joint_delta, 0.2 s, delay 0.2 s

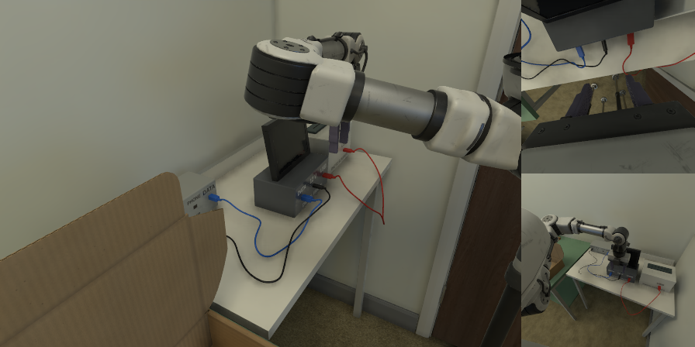R joints -19 104 85 122 -104 -88 -90, 534 -274 183, 1 1 -100, -23 -97 -2, 61. Torso joints 626. Base. Camera 456 534 520, 30 -83 -46, -95 -31 -4

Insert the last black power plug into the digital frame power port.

done
